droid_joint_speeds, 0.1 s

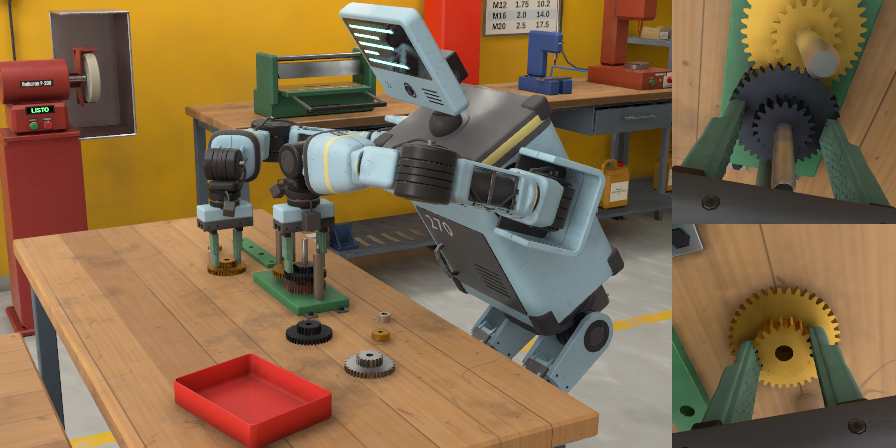R joints 129 40 -93 94 -85 90 -35, 555 -209 26, 0 0 -100, 100 0 0, 38. L joints 141 17 -99 98 -73 85 -12, 478 29 73, 0 0 -100, -100 1 0, 58. Torso joints 328. Base. Camera 1207 1626 643, -43 -86 -27, -89 45 0

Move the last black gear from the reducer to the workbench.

[0.00, 0.00, 0.00, 0.01, 0.00, 0.00, 0.00, 0.75, 0.01, 0.00, 0.01, -0.01, 0.01, 0.01, 0.00, 0.81, 0.000, 0.000, 0.000, 0.00]
